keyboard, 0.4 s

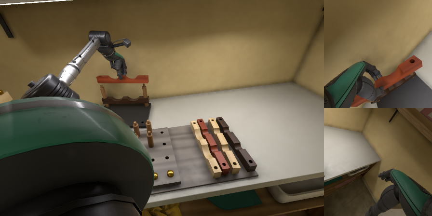R 408 187 79, 0 100 0, 82 0 57, 96, tips 15 -12 123, 21 106 124, 4 106 125, -13 107 122, -28 104 102. L -225 306 743, 0 100 -5, -10 -5 -99, 21, tips 14 -29 124, 24 -65 126, 6 -65 125, -10 -42 56, -22 -42 51. Base. Head 56 33. Camera 520, -3 57 82, 100 6 0

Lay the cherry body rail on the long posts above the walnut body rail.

L> a14 f6 w10 i4 q2 x15
